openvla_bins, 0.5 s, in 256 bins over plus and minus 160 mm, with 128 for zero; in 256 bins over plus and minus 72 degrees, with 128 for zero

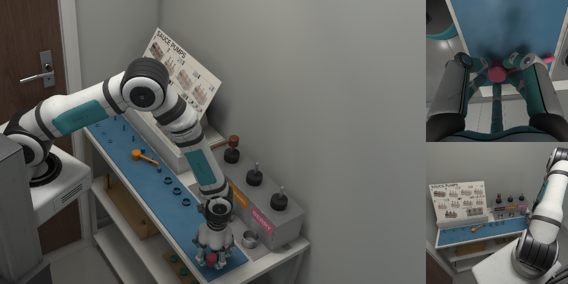R -3 347 1603, -9 76 64, 89 35 -30, 42, tips 0 -29 147, 28 -9 146, 17 23 147, -17 24 147, -27 -9 147. Base. Camera 1330, 9 -76 -64

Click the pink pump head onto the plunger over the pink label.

128 132 132 128 128 128 24 128 138 123 113 133 120 119 116 120 137 115 120 142 133 120 128 128 128
